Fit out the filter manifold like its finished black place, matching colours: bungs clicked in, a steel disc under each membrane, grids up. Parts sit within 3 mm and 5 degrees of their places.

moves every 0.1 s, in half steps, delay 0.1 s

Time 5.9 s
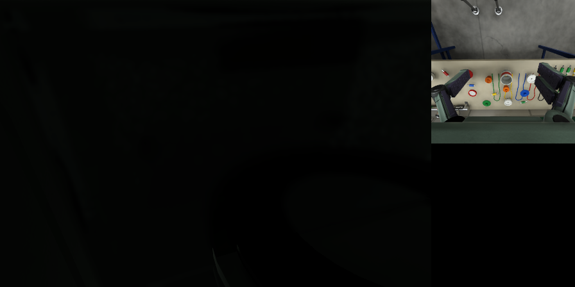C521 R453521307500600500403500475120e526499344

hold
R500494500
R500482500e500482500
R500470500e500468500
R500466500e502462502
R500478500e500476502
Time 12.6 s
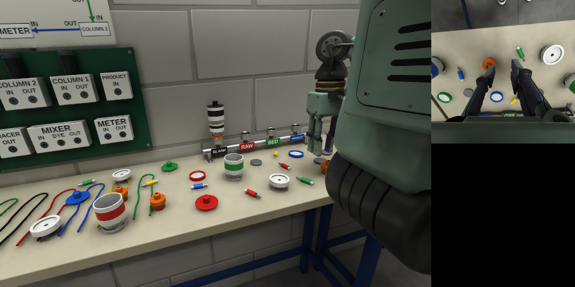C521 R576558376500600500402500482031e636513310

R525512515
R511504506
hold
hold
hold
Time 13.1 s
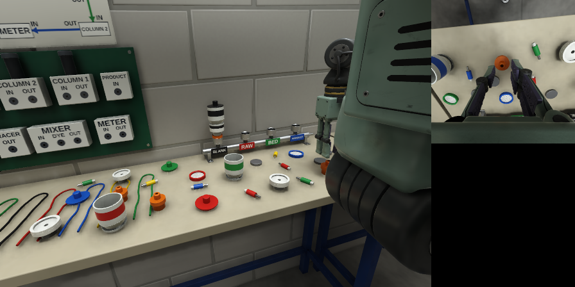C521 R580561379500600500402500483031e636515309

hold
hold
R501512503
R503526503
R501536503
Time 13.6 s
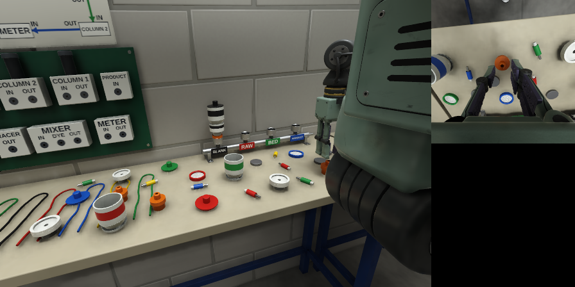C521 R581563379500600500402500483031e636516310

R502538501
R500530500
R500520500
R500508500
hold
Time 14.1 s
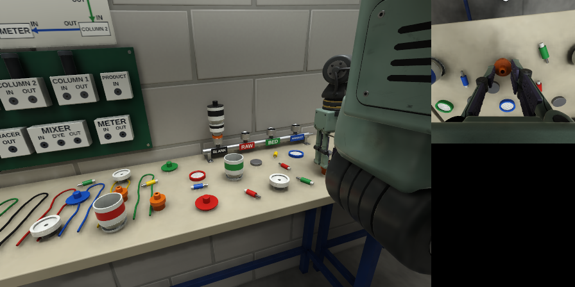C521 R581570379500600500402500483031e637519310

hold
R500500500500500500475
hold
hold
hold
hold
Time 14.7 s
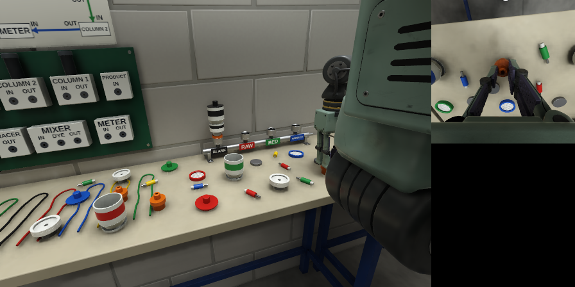C521 R581570379500600500402500483014e637519310

hold
hold
hold
hold
hold
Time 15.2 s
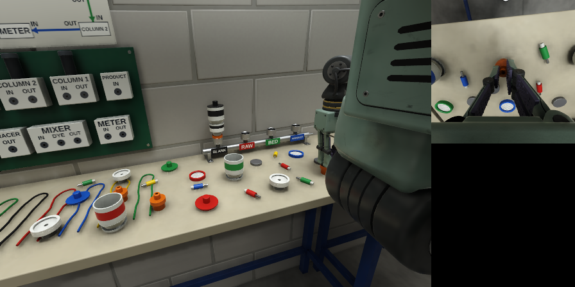C521 R581570379500600500402500483013e637519310

hold
hold
R499498502
R499484508
R500468519
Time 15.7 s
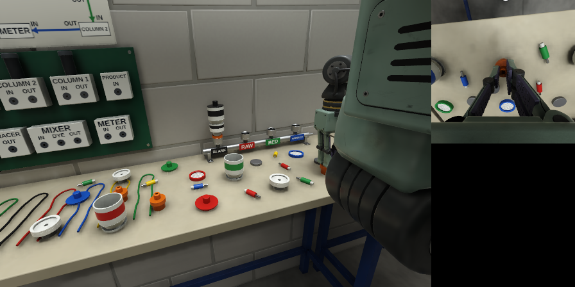C521 R581569380500600500402500483013e637519310

R500454544500506500500
R499450571500512500500
R499454590500516500500
R500458601500516500500
R500460606502518501500
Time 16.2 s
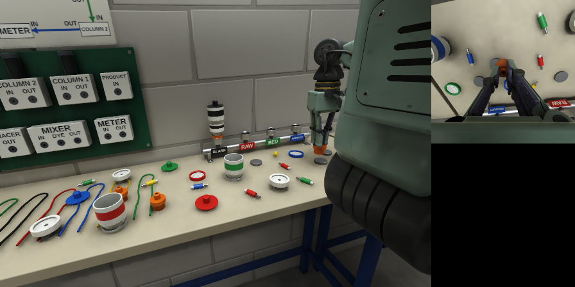C521 R580557399500600499400500493013e631512326

R499462603503518499500
R501462604503518499500
R500462606503518499500
R500464606503518499500
R500468601503516499500
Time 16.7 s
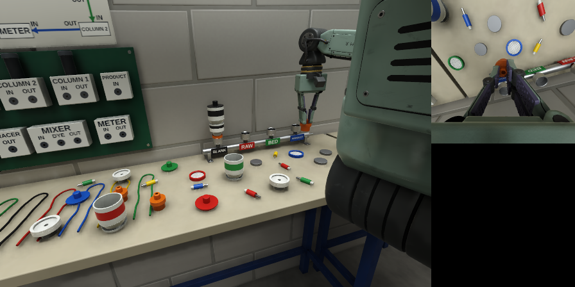C521 R580547425499600499400499509013e617507346

R500474589503514499500
R500486570503512499500
R501496549
R501504528
R503506511
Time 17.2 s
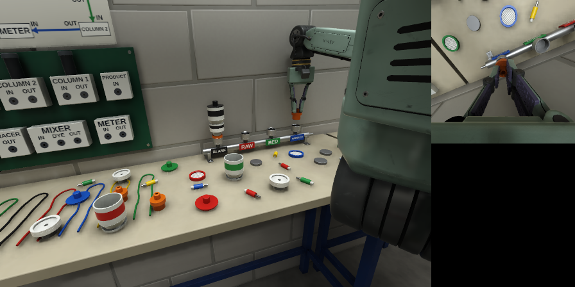C521 R580543442499600500401500517013e604506358

hold
hold
hold
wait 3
R502514501
R503528503
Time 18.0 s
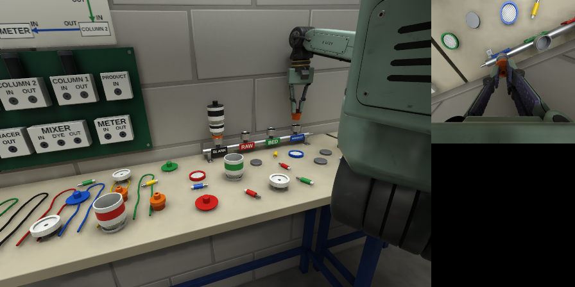C521 R580545442500600500401500517013e605507358

R503534503
R502530501
R500524500
R500522500
R500522500
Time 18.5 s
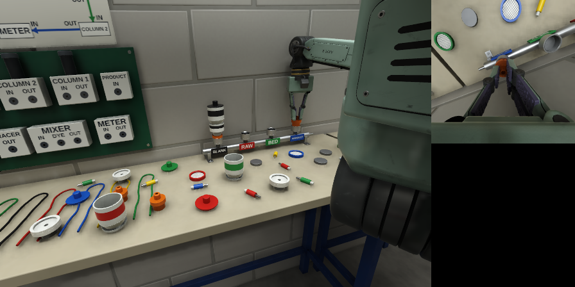C521 R581551442500600500401500517013e606510358

R499528502
R499536502
R499536502
R499542502
R499548502
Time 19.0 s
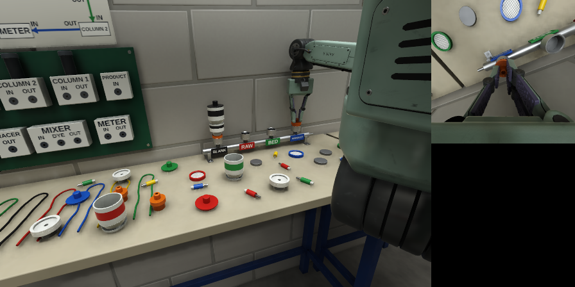C521 R581553442500600502401500517013e607511358

R499548502
R501542503
R501528503
R499516502
R499506502
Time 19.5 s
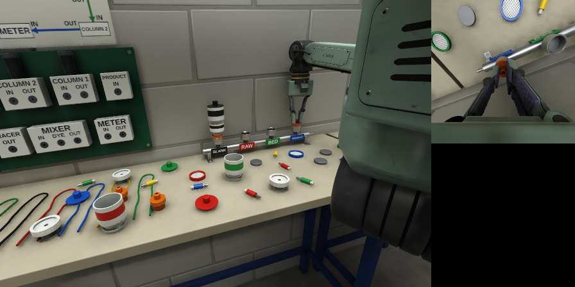C521 R580554442500600501401500517013e607511358

R499498502
R499496502
hold
hold
R499496502500500500519
hold
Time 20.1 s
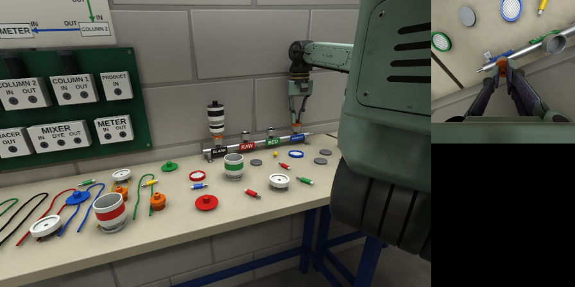C521 R580554442500600500401500517013e607511358

hold
hold
hold
hold
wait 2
R499480497
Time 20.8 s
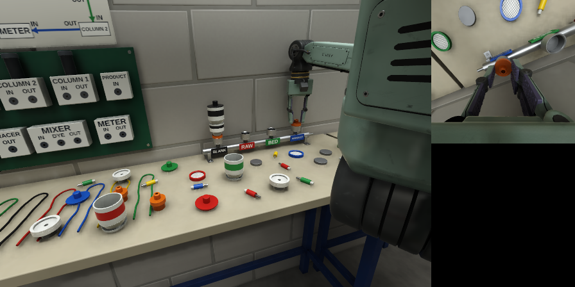C521 R580554443500600500401500517032e607511358

R494460494
R475442481500498500500
R453440465500494500500e497462484
R429458447500490500500e505466479
R414486435500490500500
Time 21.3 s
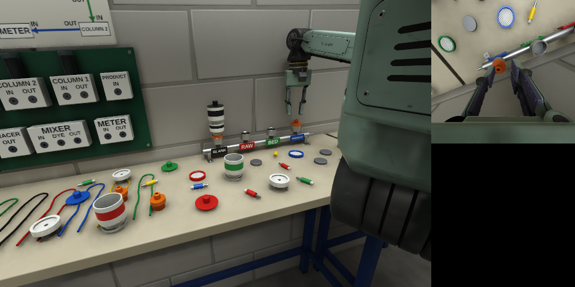C521 R574542437500600500401500514032e606503355

R409508432498492499500
R410516430498492499500
R410516430499490502500
R409518432499490502500
R409518432497490501500
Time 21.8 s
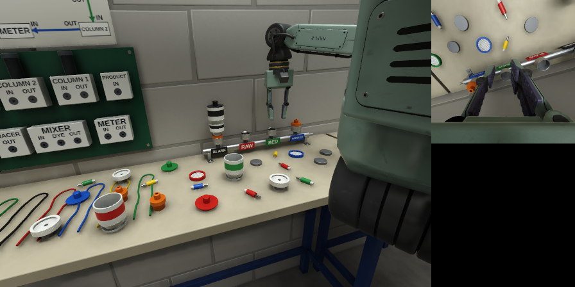C521 R550544419500600501400500505032e609502352

R407518431497490501500
R406516428499490502500e481490513
R409516432499490502500e476488515
R407518431499490502500
R409518432497492501500
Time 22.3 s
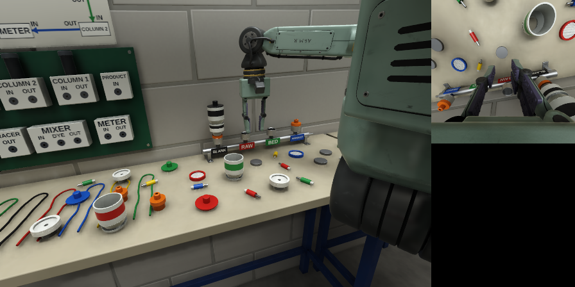C521 R527549401500600501400500496032e603500356

R408516429497492501500e458520543
R409516432500490500500e452524547
R407518431499490502500e444510542
R409516432499490502500
R408516429499490502500e427508541
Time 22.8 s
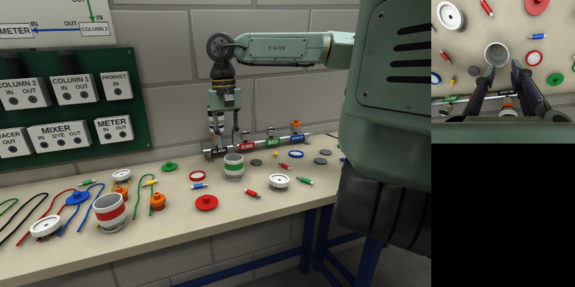C521 R503553382500600500401500488032e589501366

R409516432500490500500e418524549
R409518432500490500500
R407516431499490502500
R409516432499492502500
R413516433499492502500
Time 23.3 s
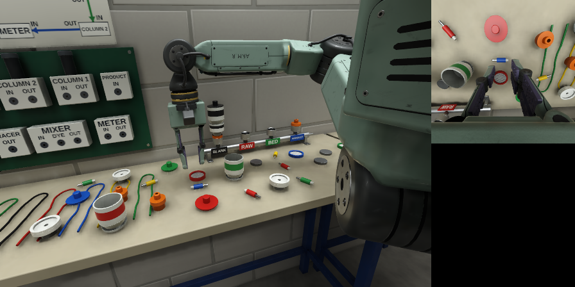C521 R479557364500600501402500479032e566503375

R421514440499492502500e409522520
R434512451499492502500e420532518
R456508468e446520509
R475504481
R489502490
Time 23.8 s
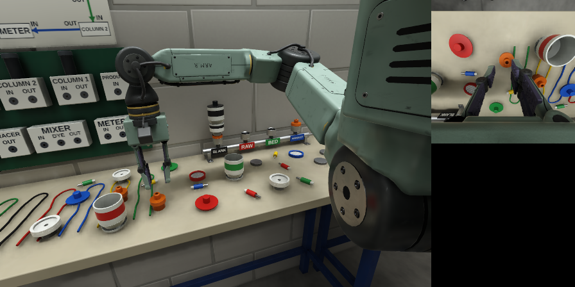C521 R463560351500600500403500474032e548506378

hold
hold
hold
hold
R500512500
R502526501
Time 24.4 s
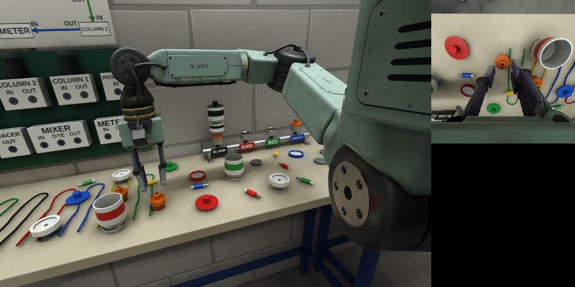C521 R462561350499600500403500474032e548507378

R502536501
R502536501
R500530500
R500520500
R501510498
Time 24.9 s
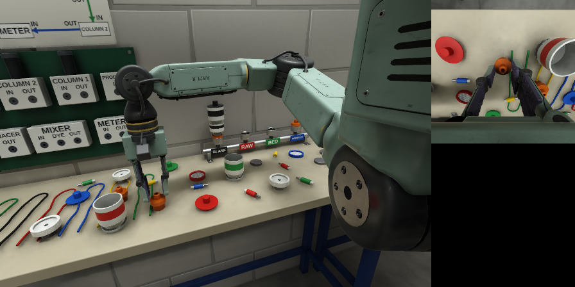C521 R462569351499600500403500474032e548510379

hold
R500500500
hold
R500500500500500500475
hold
hold
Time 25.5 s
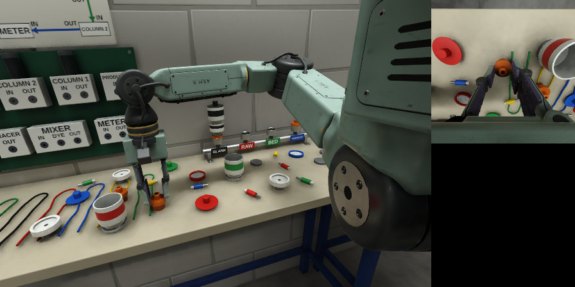C521 R462570350500600500403500474029e548510379

hold
hold
hold
hold
hold
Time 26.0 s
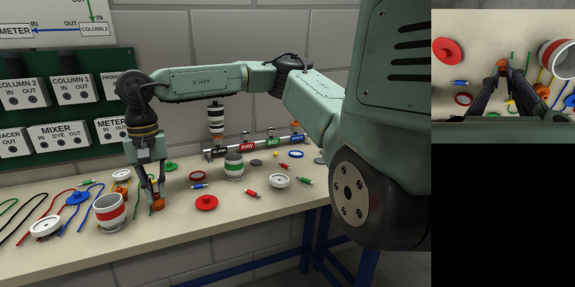C521 R462570350500600500403500474013e548510379

hold
hold
hold
hold
R499496502
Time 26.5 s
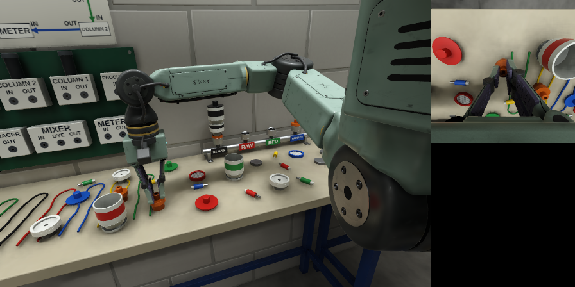C521 R462570350500600500403500474013e548510379

R501482503
R503462503
R513438511
R524422523500502500500
R545428541499504497500
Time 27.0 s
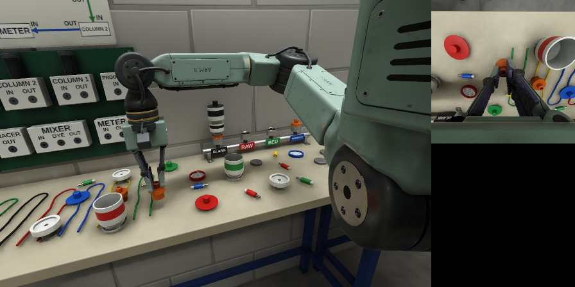C521 R465558353499600500403499475013e552506378

R562446554499504497500
R574466569500504500500
R579482573500504500500
R581490573501504498500
R581490573501504498500
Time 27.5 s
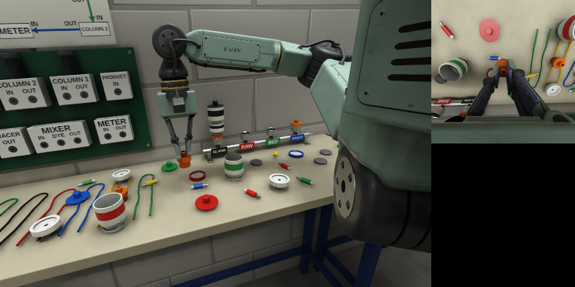C521 R483549370499600500402499478013e572507375

R583490574501504498500
R581492572501504498500
R579492573501504498500e563490468
R579492573501504498500e559476463
R581488573500504500500e553488467
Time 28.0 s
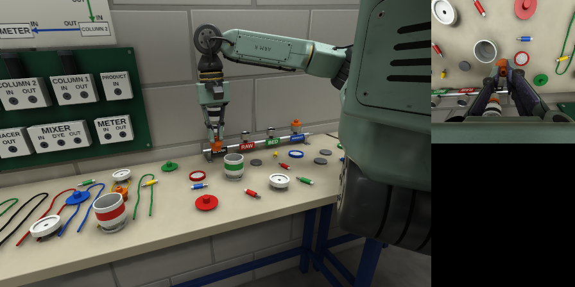C521 R504547389500600500402500482013e589507369

R581490573502504501500e546504475
R582492576
R581492573501504498500
R579490573e524490479
R579490573501504498500e519474475
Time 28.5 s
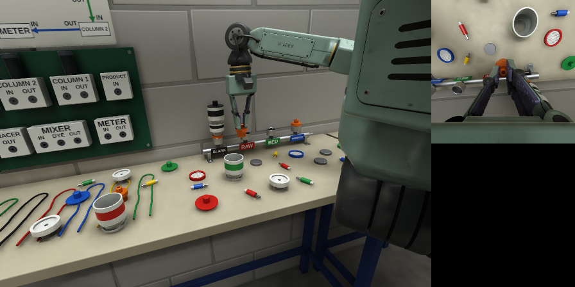C521 R525544409500600499401500485013e599508363

R581490573503504499500e515480480
R581490573502504501500
R577492572502504501500
R580494571501504498500
R564500560501504498500
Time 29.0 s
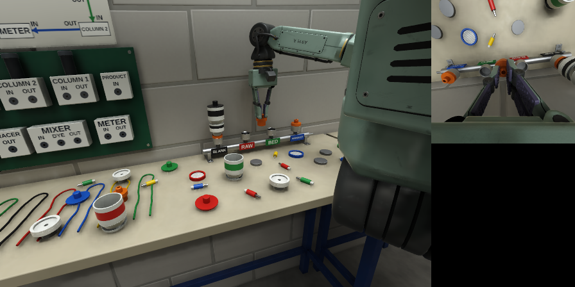C521 R546542428499600499401499488013e601506361

R551504549
R530508529
R518510516
R506508506
hold
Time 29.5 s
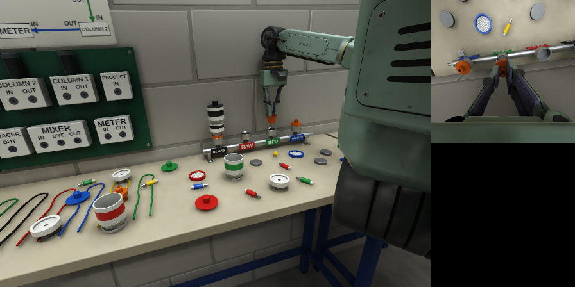C521 R554544435500600500401500489013e600508362

hold
R498500499
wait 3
R500514500
R500528500
R499534502
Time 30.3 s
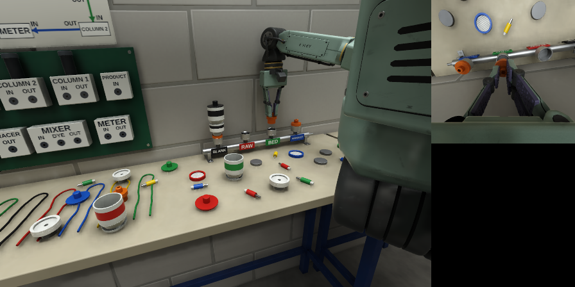C521 R554546435500600500401500489013e601509362

R499528502
R500524500
R501524498
R500526500
R499528502
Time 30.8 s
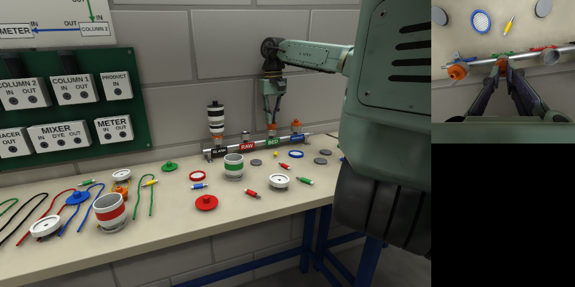C521 R554552435500600500401500489013e602512362

R499532502
R499534502
R499542502
R499546502
R499546502
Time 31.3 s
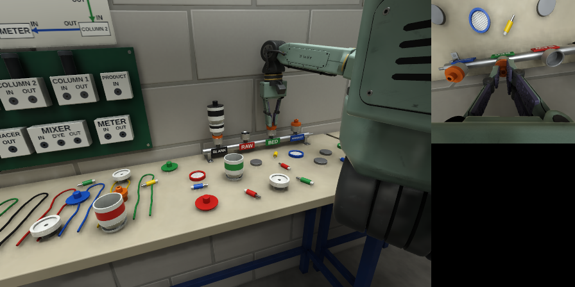C521 R554554435500600501401500489013e603513362

R499538502
R499528502
R499516502
R497506501
R497498501
R497496501
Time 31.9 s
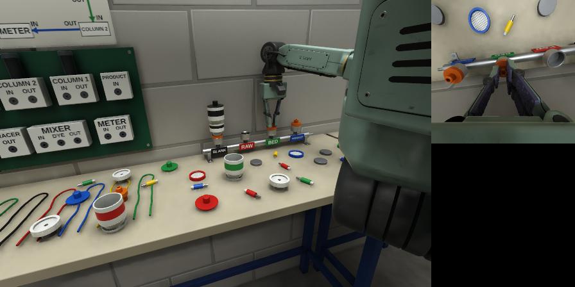C521 R554554435500600500401500489013e603513362

hold
hold
R497496501500500500519
hold
hold
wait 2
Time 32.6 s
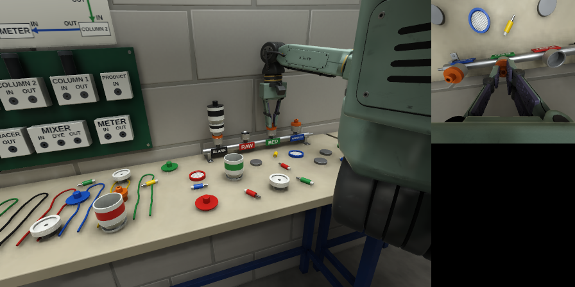C521 R554554435500600500401500489017e603513362

hold
hold
hold
hold
hold
R501482498
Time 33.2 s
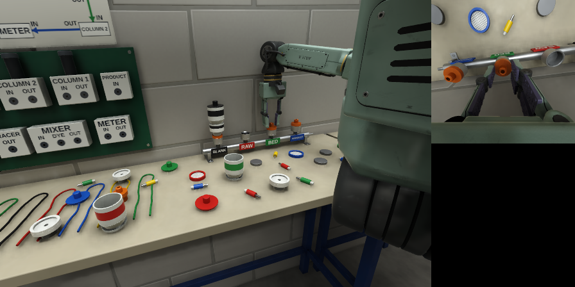C521 R554554435500600500401500489032e603513362

R499464491
R491454463
R481460437500498500500
R460478423500496500500
R438500420
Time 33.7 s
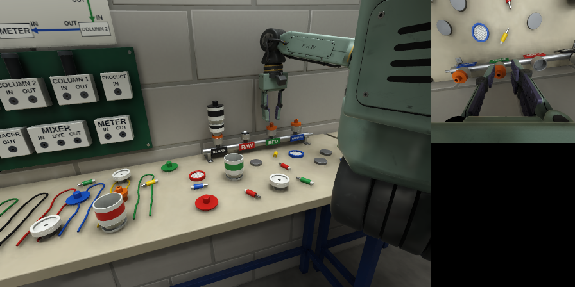C521 R550545424500600501401500488032e606508358

R421512427497496501500
R410514434
R404514440497496501500
R403514444
R400514445500496500500
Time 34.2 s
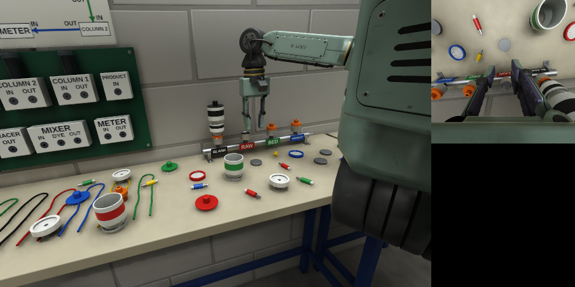C521 R527548407500600500401500485032e602507361

R401514450500496500500e453486528
R401514450499496502500e446484528
R398514451499496502500e441490531
R400512452499496502500
R400512452
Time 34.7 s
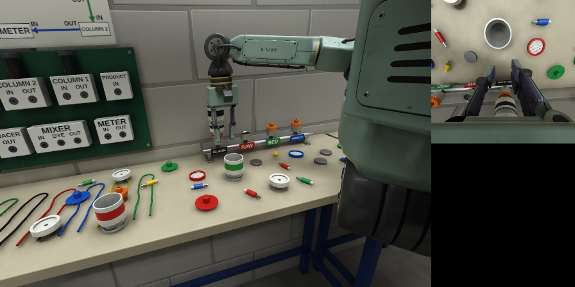C521 R501552394500600500402500482032e587504369

R402512452499496502500
R398514451
R398514451500496500500
R401514450500496500500
R402512452
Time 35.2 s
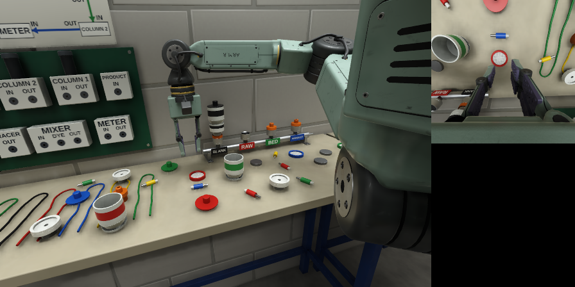C521 R476555381501600500402501479032e565503375

R400512452499498502500
R398512451499496502500
R402512452
R400512452501496503500
R406512454502496501500e407500488
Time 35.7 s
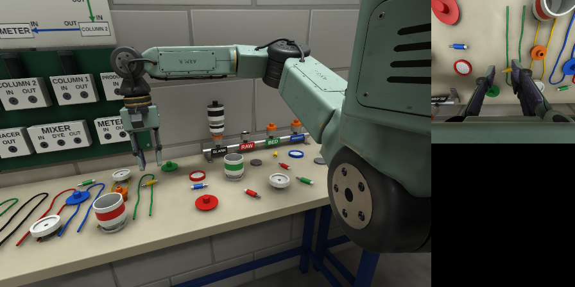C521 R450558368500600500403500476032e539503376

R417512457500496500500e417500485
R433508467
R453506478
R471504486
R487502494
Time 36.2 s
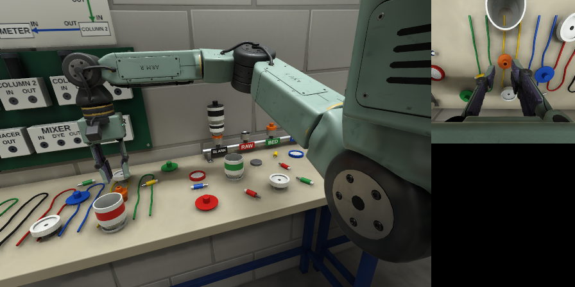C521 R434560360501600500403501474032e523504373

hold
hold
hold
hold
R502514501
R504526501
